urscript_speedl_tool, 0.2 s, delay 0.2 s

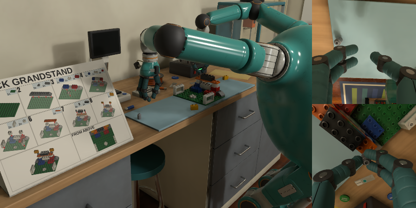R 221 379 1411, 1 100 1, -100 1 -1, 3, tips 0 -10 145, 12 8 146, -12 11 146. L -24 405 1101, 0 100 1, 70 0 72, 19, tips 0 19 145, 12 -18 146, -12 -18 146. Base. Camera 494, 0 37 93, 100 0 0

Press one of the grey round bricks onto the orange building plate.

speedl(in_tool([0.000, 0.000, 0.000, 0.00, 0.00, 0.00]), a=5) # right
rq_move(255) # right
set_thumb([0.000, 0.000, 0.000]) # right
set_index([0.000, 0.003, 0.007]) # right
set_middle([0.000, -0.005, -0.005]) # right
speedl(in_tool([0.003, -0.071, 0.022, 0.00, 0.00, 0.00]), a=5) # left
rq_move(216) # left
set_thumb([0.000, 0.000, 0.000]) # left
set_index([0.000, 0.000, 0.000]) # left
set_middle([0.000, 0.000, 0.000]) # left
set_base([0.000, 0.000, 0.00])
